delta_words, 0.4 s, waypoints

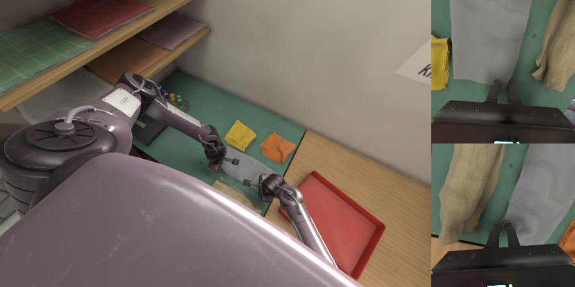R 210 814 221, 2 98 18, 11 -18 98, 16. L 19 815 350, 11 98 13, -41 17 -90, 18. Base. Head 35 59. Camera 837, 0 86 51, 100 0 0

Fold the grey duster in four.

R right 4 up 5 near 20 ccw 1 L left 13 up 9 ccw 2 B500500500
